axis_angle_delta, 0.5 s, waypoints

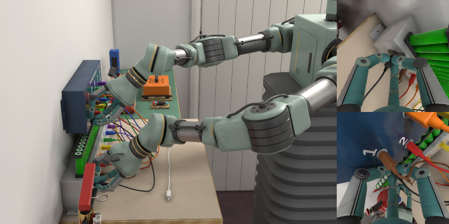R 732 140 203, 72 7 -69, -69 -7 -72, 13, tips 0 -13 145, 13 7 146, -13 7 145. L 717 256 66, 72 -13 -68, 67 -11 73, 7, tips 0 5 142, 12 -9 145, -14 -4 145. Base. Camera 548 1194 635, -2 -93 -37, -100 2 0

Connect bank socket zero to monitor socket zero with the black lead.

right position: -0.1 0.0 0.0; gripper: 2.6; thumb: 0.0 -0.9 0.3; index: 0.4 0.3 0.2; middle: -0.4 0.3 0.1
left position: -0.1 0.1 0.0; gripper: 1.6; thumb: 0.0 1.0 0.4; index: 0.2 0.0 0.1; middle: -0.1 -0.4 0.1
base: 0.0 0.0 0.0
